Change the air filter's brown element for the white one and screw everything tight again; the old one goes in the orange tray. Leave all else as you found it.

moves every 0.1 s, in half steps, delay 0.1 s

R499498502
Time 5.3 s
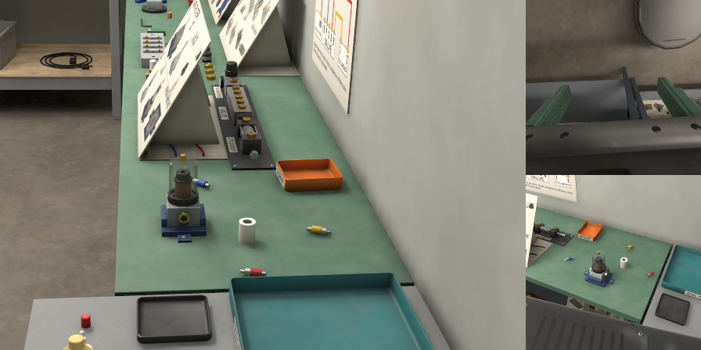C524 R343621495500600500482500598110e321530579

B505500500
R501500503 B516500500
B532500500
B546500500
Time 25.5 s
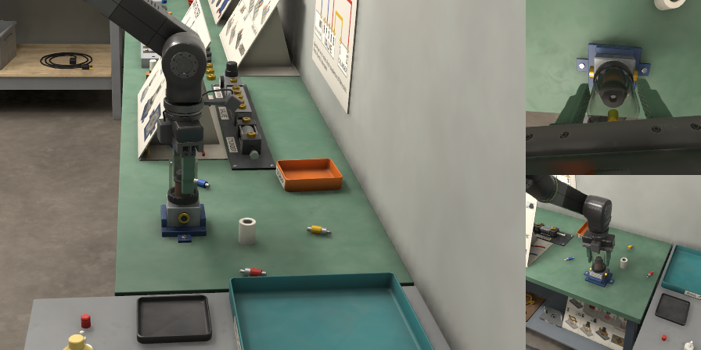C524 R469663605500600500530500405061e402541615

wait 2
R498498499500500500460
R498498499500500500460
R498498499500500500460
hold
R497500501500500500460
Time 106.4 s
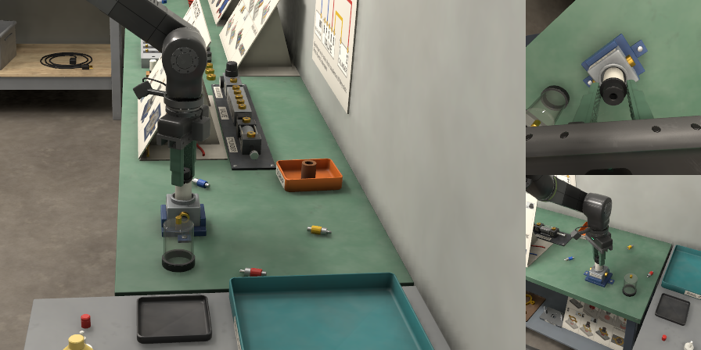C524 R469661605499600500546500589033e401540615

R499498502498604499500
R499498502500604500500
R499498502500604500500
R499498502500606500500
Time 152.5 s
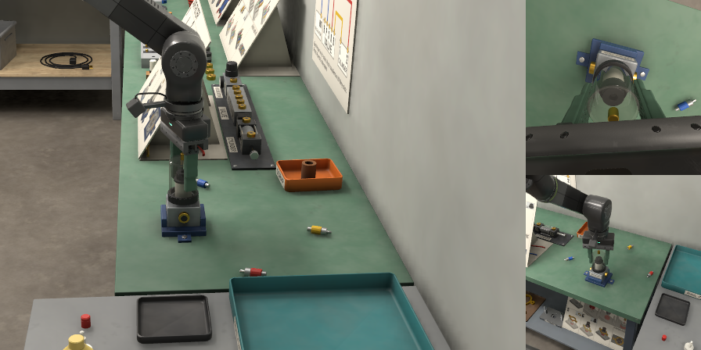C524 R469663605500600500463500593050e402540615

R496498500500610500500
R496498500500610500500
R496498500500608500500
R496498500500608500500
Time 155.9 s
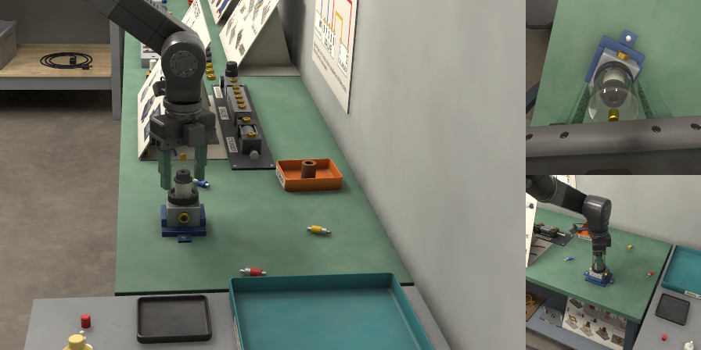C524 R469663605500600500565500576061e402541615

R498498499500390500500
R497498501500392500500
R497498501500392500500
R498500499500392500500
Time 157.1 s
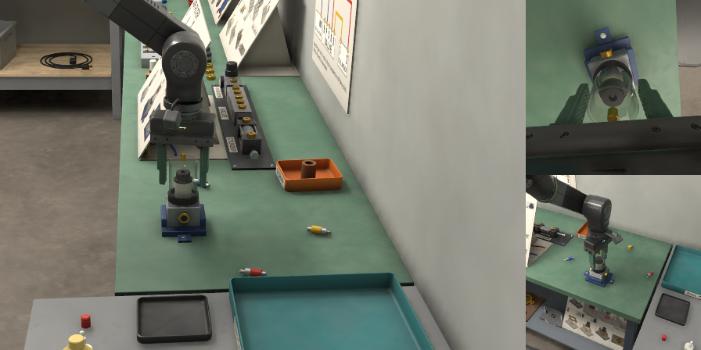C524 R469663605500600500400500495061e402541615

R498498499500392500500
R498500499500390500500
R498500499500390500500
R497498501500392500500
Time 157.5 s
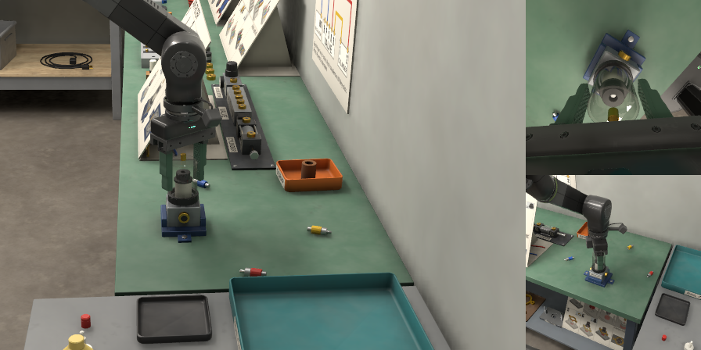C524 R469663605500600500435500424061e402541615

R497498501500400500500
R498498499500436500500
hold
hold
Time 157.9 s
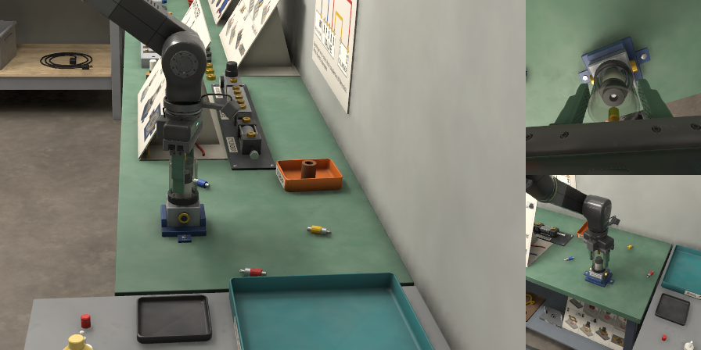C524 R469663605500600500488500401061e402541615

hold
R497498501500500500460
R497498501500500500460
R497498501501500498460
hold
R496500499500500500460
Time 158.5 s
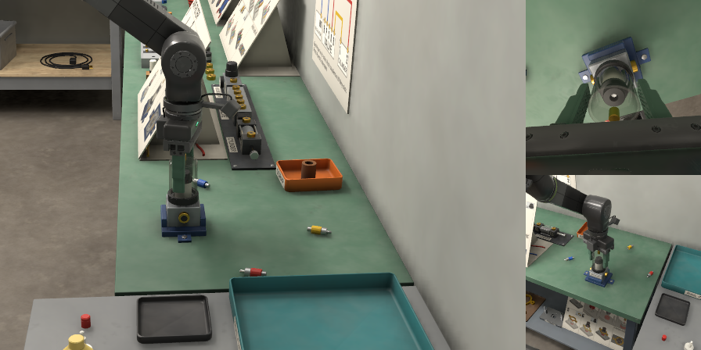C524 R469663605500600500488500401051e402541615

R497500501500500500490
R497500501500524500490
R497500501500566500490
R497500501500594500500
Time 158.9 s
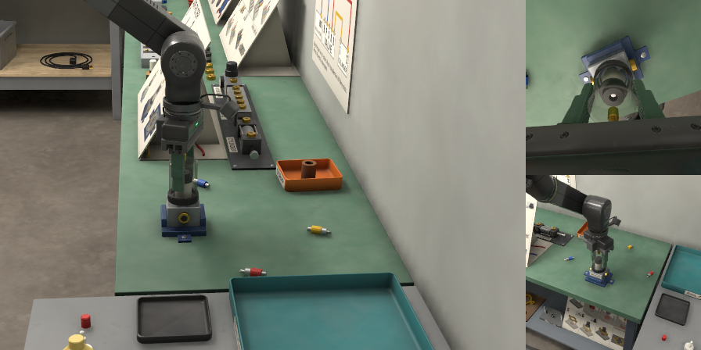C524 R469663605500600500475500403050e402540615

R497500501500604500500
R498500499500606500500
R498500499500606500500
R498500499500606500500
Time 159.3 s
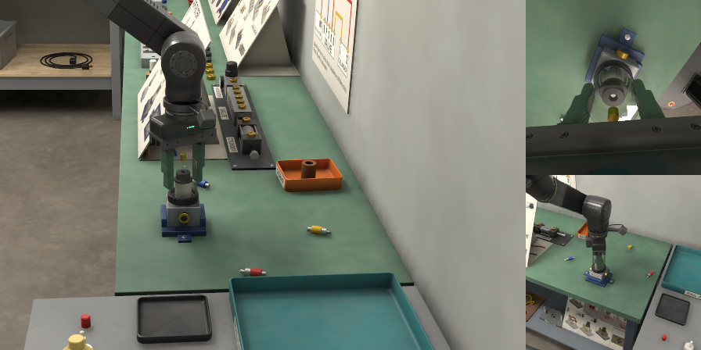C524 R469663605500600500415500448050e402541615

R496500499500606500500
R496500500500604500500
R496500500500604500500
R496500500500606500500
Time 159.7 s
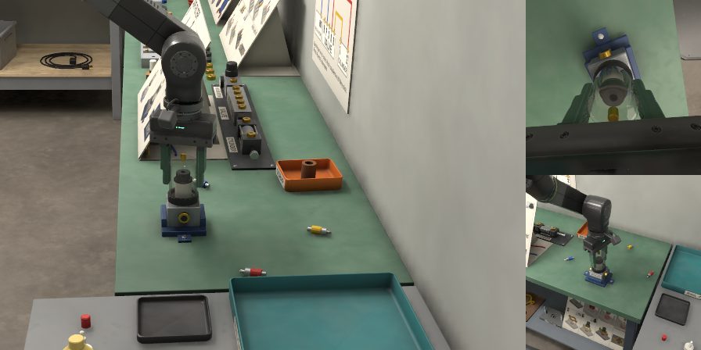C524 R469663605500600500403500523050e402541615

R496500500500606500500
R496500500500606500500
R496500500500606500500
R496500500500606500500
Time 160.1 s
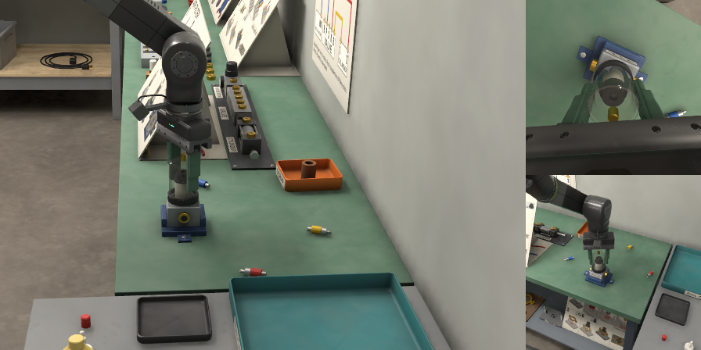C524 R469663605500600500448500585050e402541615

R496500500500606500500
R496500500500606500500
R496500500500606500500
R496500500500606500500
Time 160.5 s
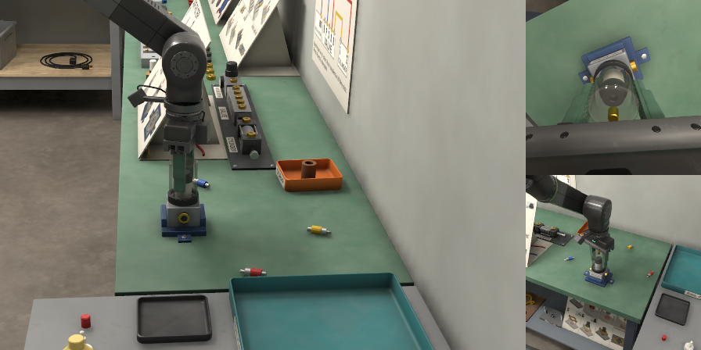C524 R469663605500600500533500594050e402541615

R496498500500604500500
R495498502500604500500
R495498502500606500500
R495498502500606500500
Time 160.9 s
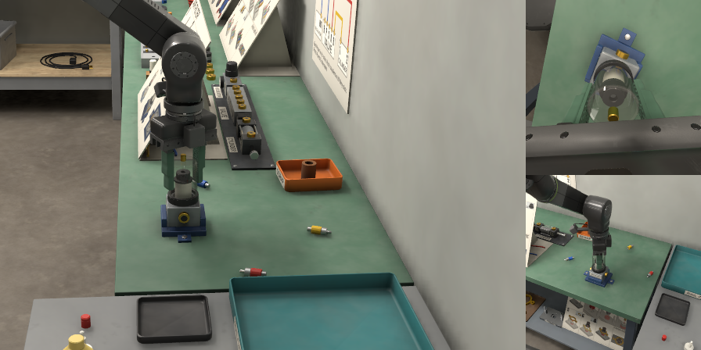C524 R469663605500600500585500552050e402541615

R495498502500606500500
R495498502500606500500
R497498503500606500500
R497498501500598500500
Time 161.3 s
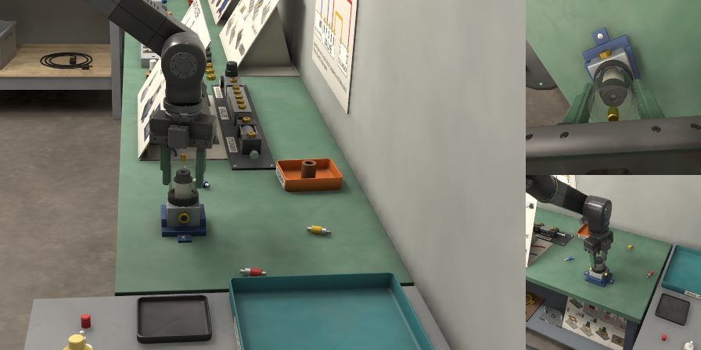C524 R469663605500600500597500476050e402541615

R497498501500586500500
R497498501500578500500
R497498501500576500500
R497498501500562500500
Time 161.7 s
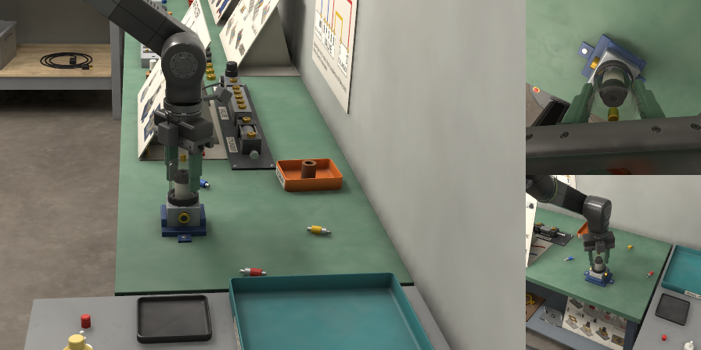C524 R469663605500600500561500421051e402541615

R496498500500536500500
hold
hold
R497498501500502500530
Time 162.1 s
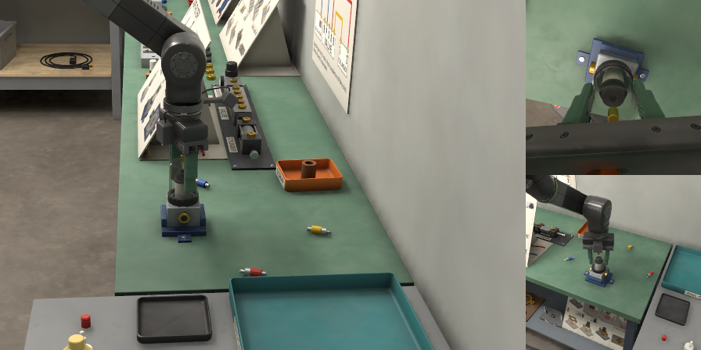C524 R469663605500600500549500413050e402541615

hold
hold
hold
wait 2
R498496499
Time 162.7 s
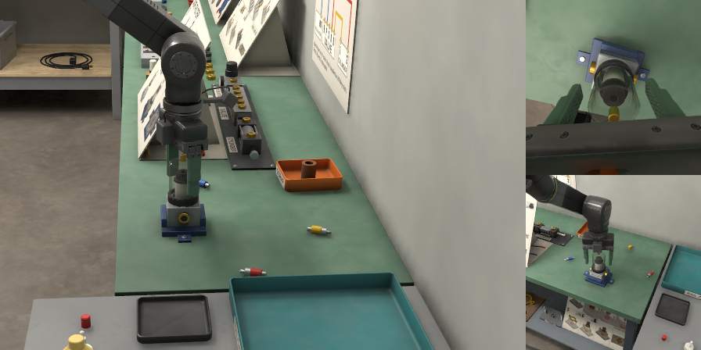C524 R468663605500600500548500412080e402541615

R497476501
R497450501500498500500
R498424499501484498500
R498408499501468498500
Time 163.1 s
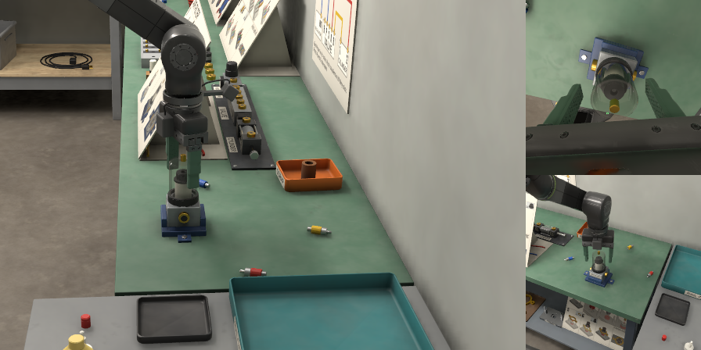C524 R468658605500600500549500413080e399539615

R487406499500462500500
R475414499499462502500
R455434495500462500500
R440454494500460500500
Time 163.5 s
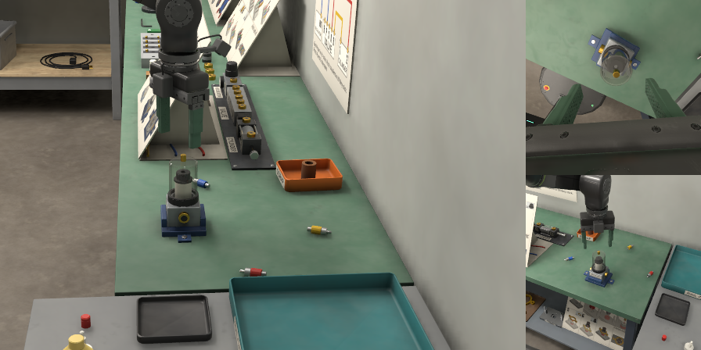C524 R465637605500600500572500430080e382532613

R440476494500460500500
R452490496500464500500
R473496498499478502500
hold
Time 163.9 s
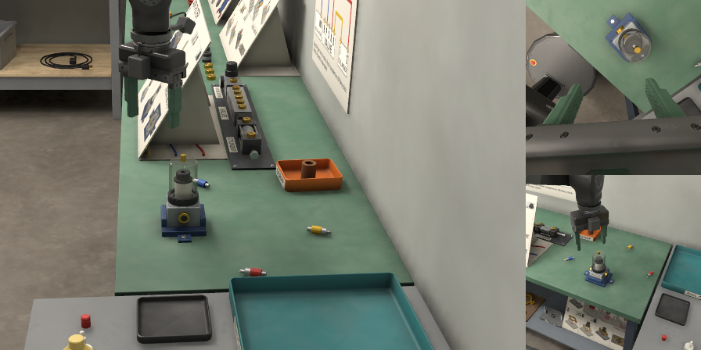C524 R455633604501600500587499451080e373529612

hold
hold
R498500499
hold
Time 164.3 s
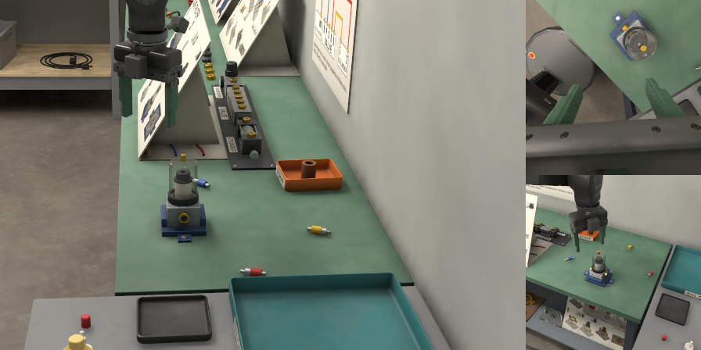C524 R454632604500600500589500454080e373529612

hold
hold
hold
hold
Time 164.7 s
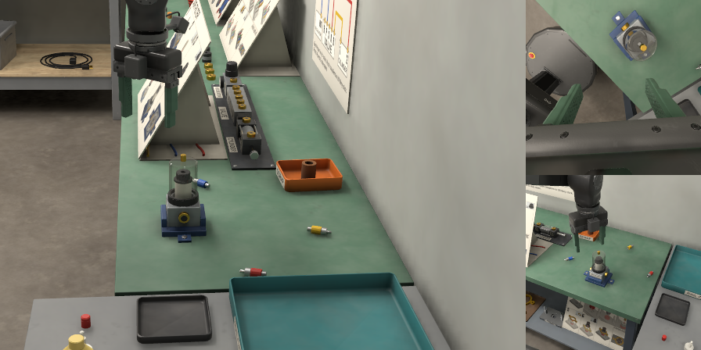C524 R454632604500600500589500454080e373529612

hold
hold
hold
hold
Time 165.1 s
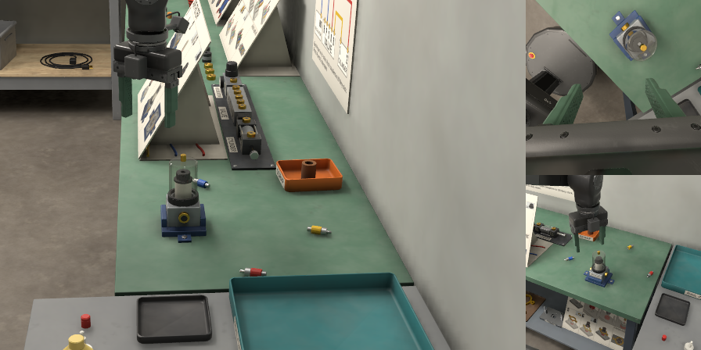C524 R454632604500600500589500454080e373529612

done
